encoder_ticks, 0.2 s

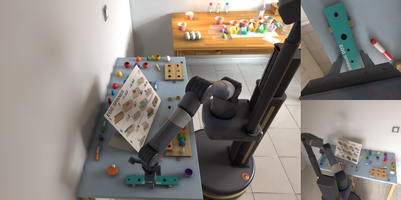R joints -48 62 48 0 70 46, 470 456 17, -1 0 -100, 3 -100 0, 57. Torso joints 417. Base. Camera 407 874 957, 8 -71 -70, -100 -6 -5
1503,2757,2597,2052,2841,2573,57,417,0,0,2048

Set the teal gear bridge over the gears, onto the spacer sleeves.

1501,2756,2598,2046,2840,2577,17,417,0,0,2048
